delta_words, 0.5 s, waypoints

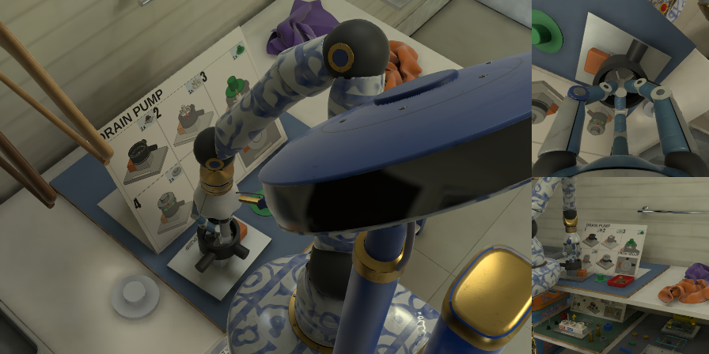R -72 1240 786, 0 100 -1, -65 -1 -76, 12, tips 0 -13 146, 12 8 146, -12 7 145. Base. Camera 1355, 1 80 59, 100 -2 0

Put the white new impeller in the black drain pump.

R down 9 tipaway 0 close 12t500515492i480489487m519490488
